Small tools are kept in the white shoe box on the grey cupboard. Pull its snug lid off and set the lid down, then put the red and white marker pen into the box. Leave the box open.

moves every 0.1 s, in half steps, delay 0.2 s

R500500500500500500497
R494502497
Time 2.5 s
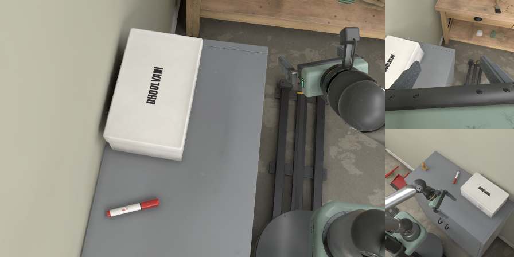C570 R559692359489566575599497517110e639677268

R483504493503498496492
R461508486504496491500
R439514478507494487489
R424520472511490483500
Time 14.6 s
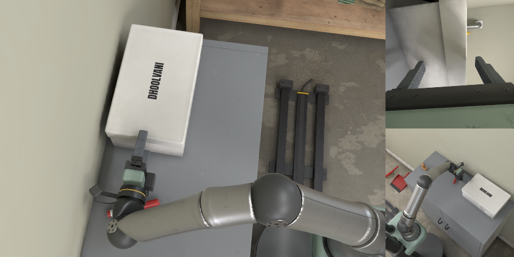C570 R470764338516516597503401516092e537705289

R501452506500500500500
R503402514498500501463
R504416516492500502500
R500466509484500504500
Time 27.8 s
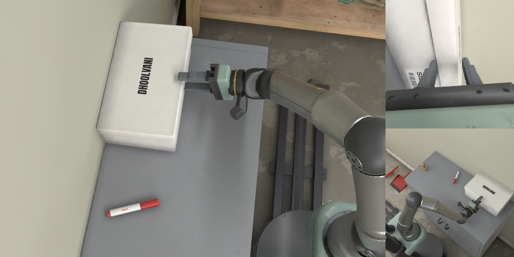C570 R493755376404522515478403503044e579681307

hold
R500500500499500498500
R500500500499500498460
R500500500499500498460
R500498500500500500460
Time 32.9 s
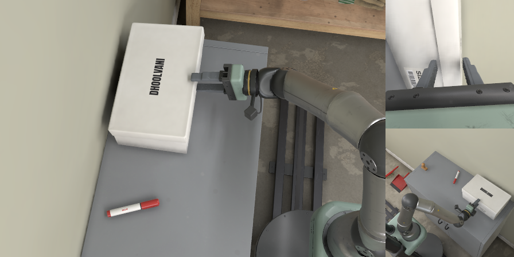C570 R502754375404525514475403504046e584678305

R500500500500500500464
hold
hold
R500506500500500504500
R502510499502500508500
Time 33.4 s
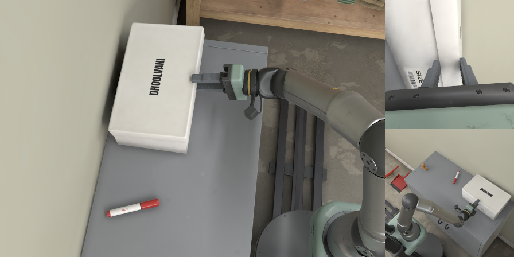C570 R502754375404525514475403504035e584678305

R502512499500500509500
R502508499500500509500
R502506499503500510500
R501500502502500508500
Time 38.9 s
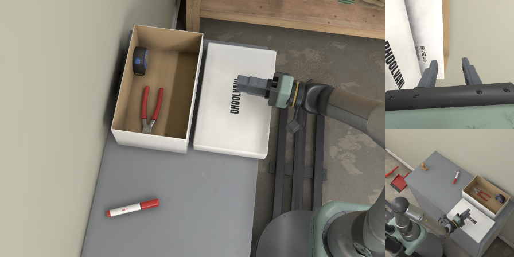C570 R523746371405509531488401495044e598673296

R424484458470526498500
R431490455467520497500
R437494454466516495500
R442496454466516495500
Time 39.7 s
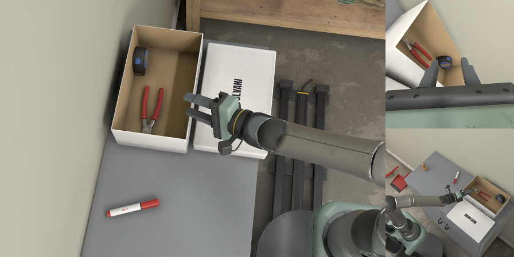C570 R494742352418534546489412546041e605671284

R460506453465508493500
R462510454463508494500
R464512453462506493500
R466514452464504492500
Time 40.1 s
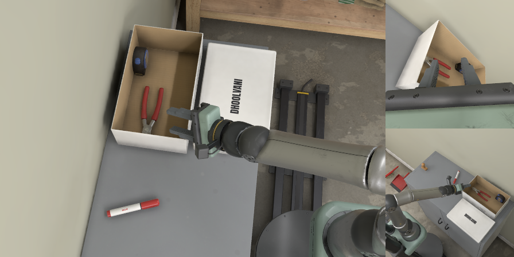C570 R485744342423549540489428569041e602671284

R468514451464504492500
R468518451464504492500
R469520449463502490500
R471526445463502490500
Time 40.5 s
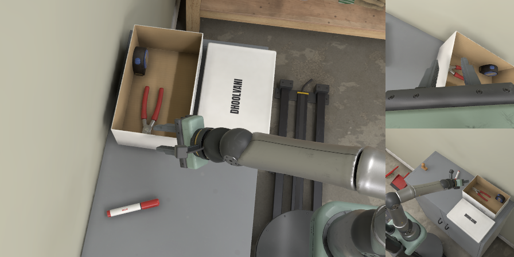C570 R477747332427563526489451586041e596672285

R473530444465500489500
R472534438466498486500
R470542434465498485500
R470550425468496485500
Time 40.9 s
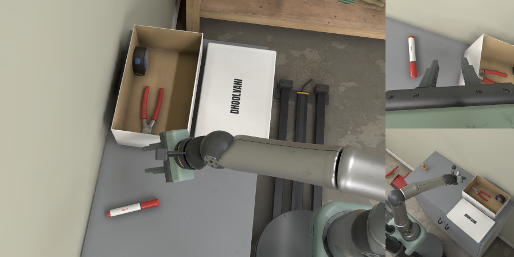C570 R471754319433574507486478596041e588674287

R470556425477492487500
R473554431486490487500
R481540447493492490500
R490524467495494496500
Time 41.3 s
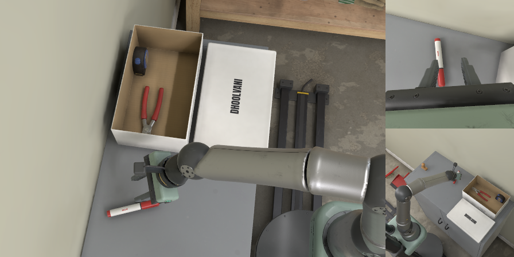C570 R464766304442581490480498598041e577677290

R495510487
hold
hold
hold
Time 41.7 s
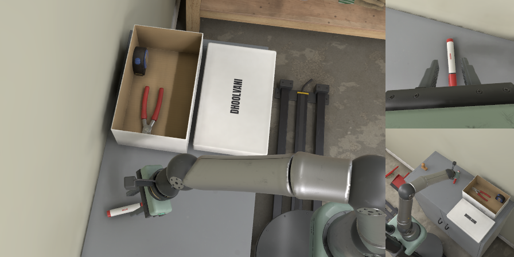C570 R462769299443581487477500597041e574679290

R497510499
R493522499
R486540498
R483550498
R487548498
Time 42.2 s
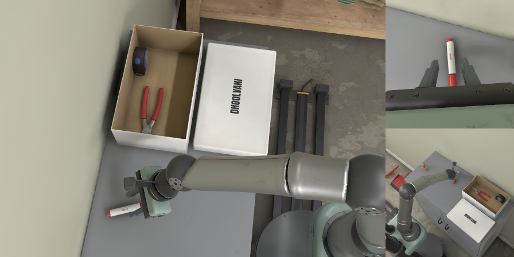C570 R461772299443581487477500597041e570680291

R496538500
R500524500
R500516500
hold
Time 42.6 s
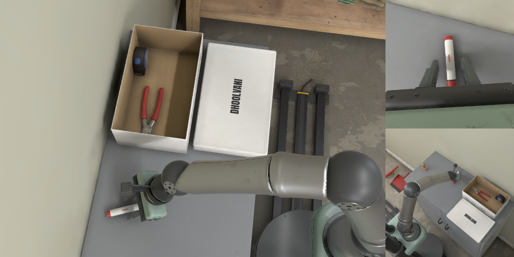C570 R459782299444581487477500597041e566683293

R500502500
hold
R500500500500500500460
hold
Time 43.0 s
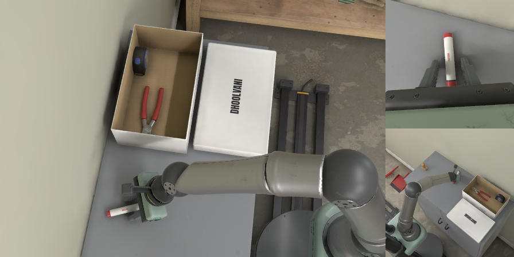C570 R459783299443581487477500597041e565683294

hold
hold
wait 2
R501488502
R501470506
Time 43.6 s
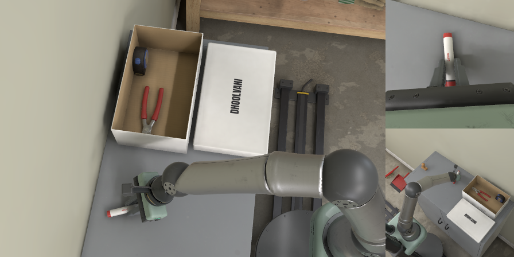C570 R459783299443581487477500597015e565683294

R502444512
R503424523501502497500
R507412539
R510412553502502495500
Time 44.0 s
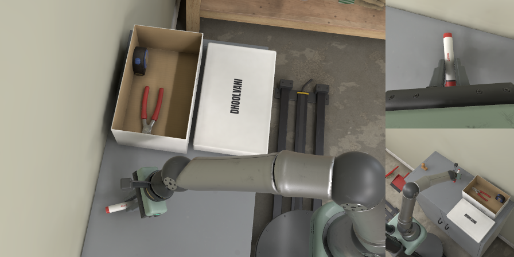C570 R460772302444582487478500598016e570680291

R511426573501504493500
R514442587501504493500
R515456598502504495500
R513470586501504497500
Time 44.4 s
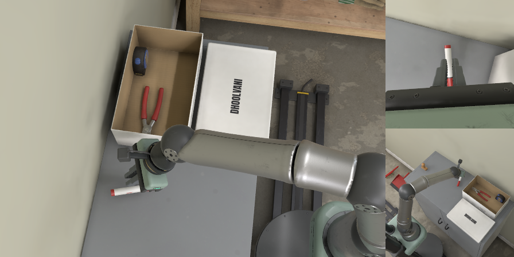C570 R463755317447584489480500598000e574679292

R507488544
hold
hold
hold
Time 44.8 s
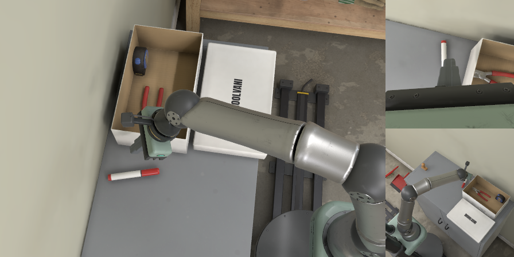C570 R465751328448585490482500598000e574679295

R500502500500500500540
R495506494501502497500
R487516489502504495500
R477532478502506490500
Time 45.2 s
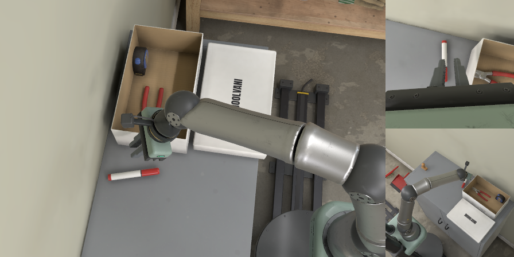C570 R464752328449585491483500598040e573679295

R472548472502508487500
R473560474502508490500
R479560482501504493500
R487546489501502497500
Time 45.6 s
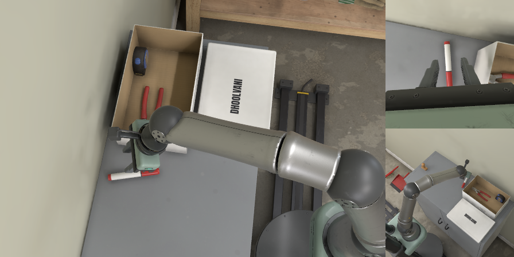C570 R459762323455589494488500599040e565683293

R495530494
R498514496
hold
hold
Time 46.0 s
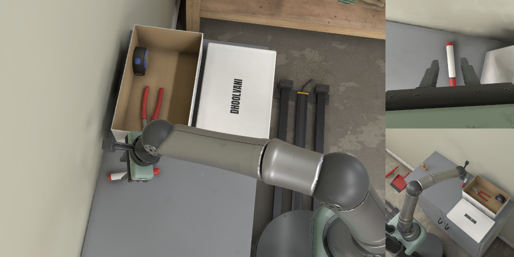C570 R457769321456590495489500599040e562685293

hold
R497510499502500499500
R493522499504500500500
R486540498505498502500
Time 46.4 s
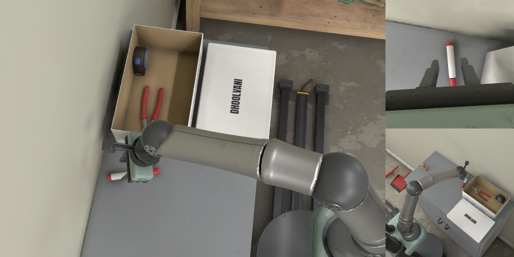C570 R457770321456590496489499599040e561685293

R482550500507498501500
R487546500
R496536500503500501500
R501524502
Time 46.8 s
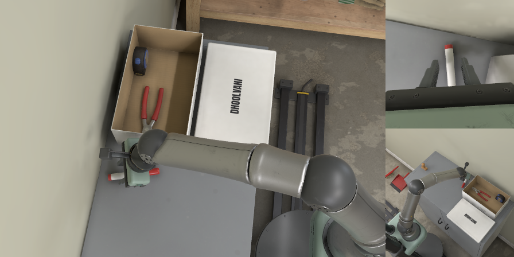C570 R453779321456590499488495599040e556689293

R500516500
R499508498
hold
hold
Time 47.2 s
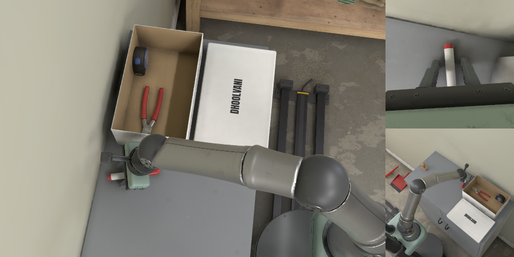C570 R453783321456590499488495599040e555689293

R500500500500500500460
hold
hold
hold
hold
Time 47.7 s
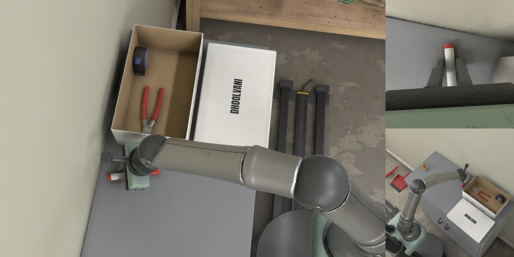C570 R453783321456590499488495599015e555689293

hold
R500486500
R501468502
R504440503
R503418505
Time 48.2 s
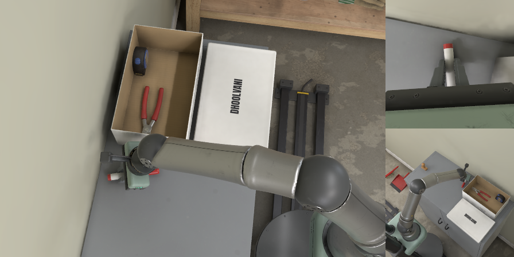C570 R453780321456590499488495599015e556689293

R505404518
R509402534497500499500
R514410556
R517426572
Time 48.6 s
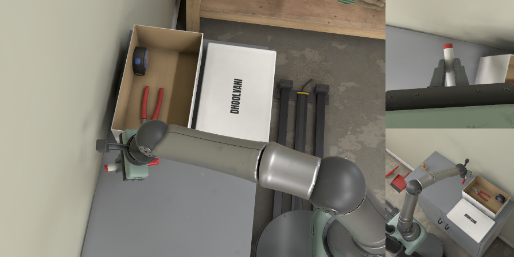C570 R455760325456590499488495599015e562685292

R520442586497500499500
R523452596
R525464600
R526474602497500499500
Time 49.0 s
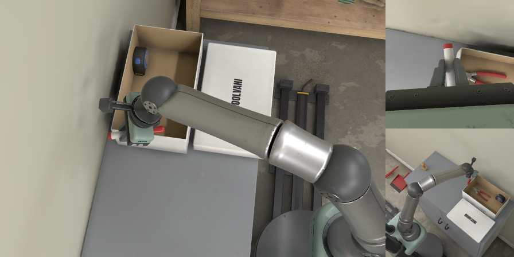C570 R460746343456590497488497599015e563685299

R526482606
R526492606498502501500e494526562
R527506603498502501500e493530565
R527518603
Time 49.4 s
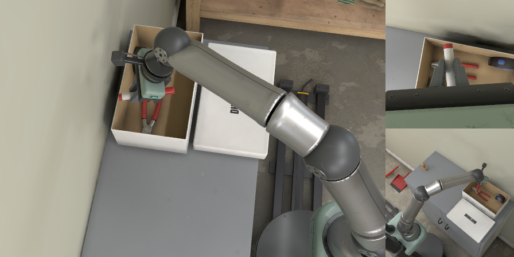C570 R466742366457590496488499599015e562690311

R522530594498500501500
R522536581
R514530558
R509520534
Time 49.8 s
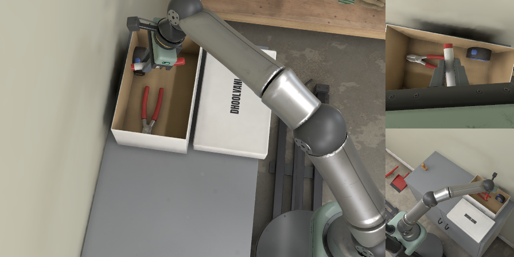C570 R472748387456590495488500599015e560698324

R503508514
hold
hold
R500500500499504498500
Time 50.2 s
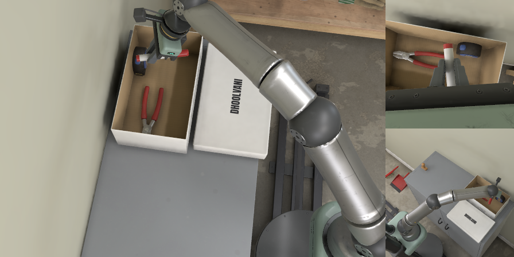C570 R473750391456590495488500599015e559700327

R501500502499510498500
R501500502500518500500
R504500503500526500500
R504498503500532500500
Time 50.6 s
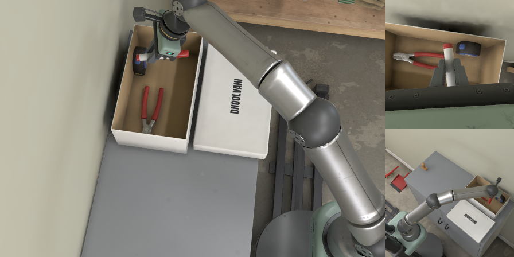C570 R473750392456590498496500600015e559699325

R505500504502536499500
R505500504502536499500
R505500504500534500500
R505500506500534500500
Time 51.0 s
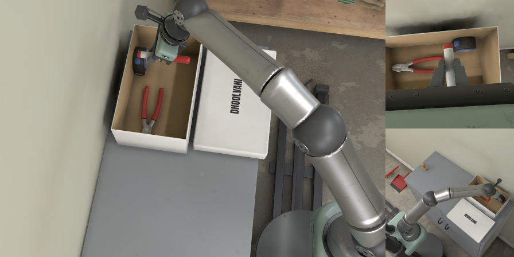C570 R474750392457590510522500598015e559695319

R505498504500536500500
R504500503500536500500
R505500504502534499500
R505500504502534499500
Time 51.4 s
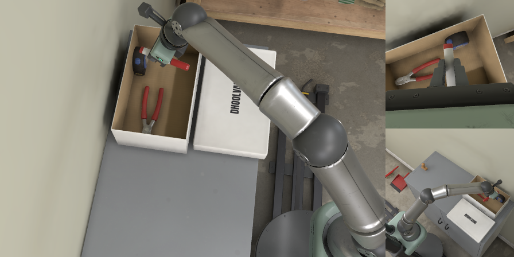C570 R475750393461590520548500588015e558694314

R506500503500534500500
R506502503500534500500e477506474
R507504505499532498500e455518458
R504518503500526500500e439532448
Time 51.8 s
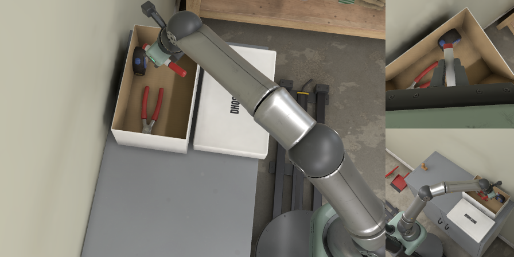C570 R477750394468590530569500573015e555694308

R500540500500524500500e439540448
R503564501502516499500e451536462
R501580502502506499500e469524480
R503586501e481518494
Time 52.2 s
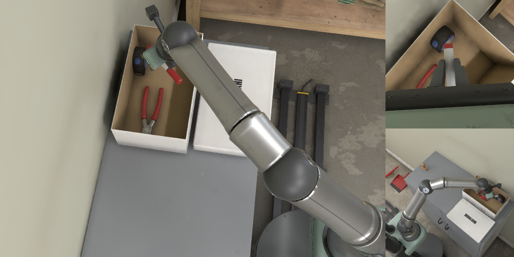C570 R477759394474590535580500560015e542701298

R500582500
R500568500
R502552499
R502536499
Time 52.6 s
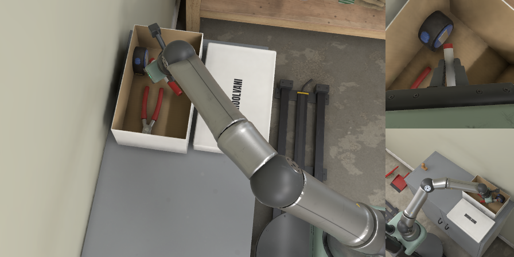C570 R477776395474590535581500559015e539705298

R500524500
R500514500
R500506500
hold
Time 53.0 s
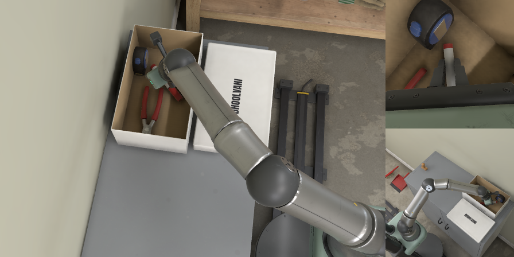C570 R478782395474590535581500559015e538707299

hold
R500500500500500500510
hold
hold
hold
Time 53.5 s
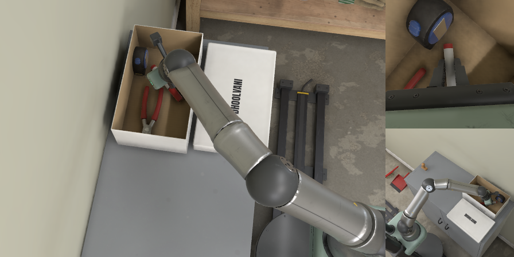C570 R478782395474590535581500559025e538707299

R500498500
R500488500
R500474500
R500452500
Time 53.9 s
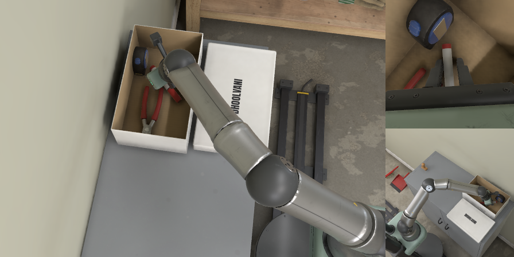C570 R478782395474590535581500559025e538706298

R499434498
R500418500
R500410500
R500406500
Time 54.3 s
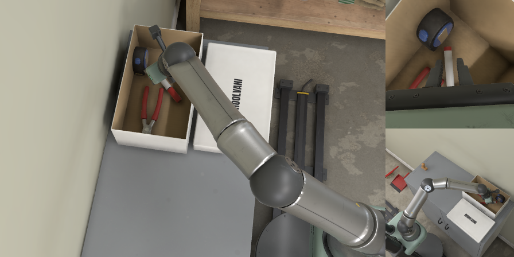C570 R478770395474590535581500559025e540703298

R504406498500500500517e509490500
R515410490e511488490
R524416481500500500538e519478481
R534428475e526470477
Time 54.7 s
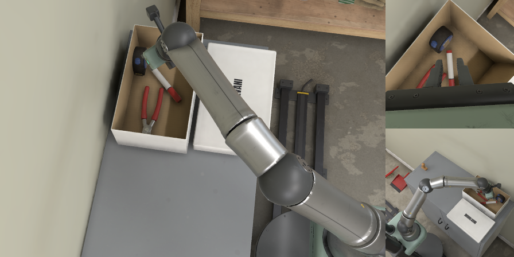C570 R478749394474590536581500559039e543700297

R534446473498500501507
R526464480
R514478488
R507492496
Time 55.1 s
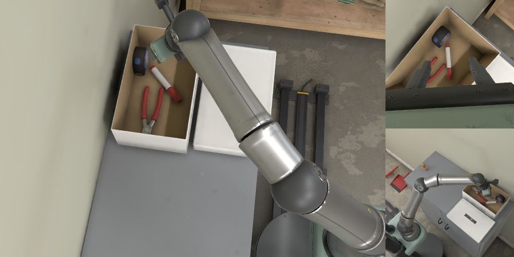C570 R485735389473590535580501559070e549694292

hold
hold
hold
hold
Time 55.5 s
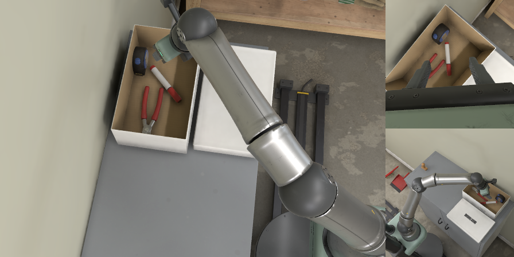C570 R487733388474590535581501559070e550693291

hold
hold
hold
hold
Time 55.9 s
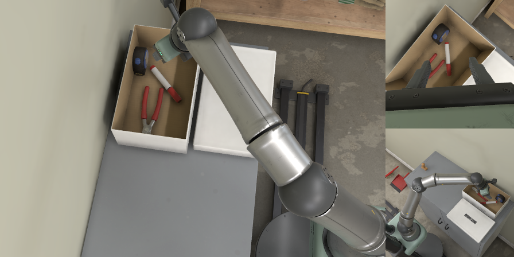C570 R486733388474590535581500559070e550693292

hold
hold
hold
hold
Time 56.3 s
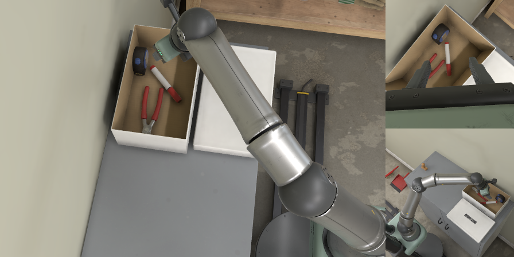C570 R486733388474590535581500559070e550693292

done
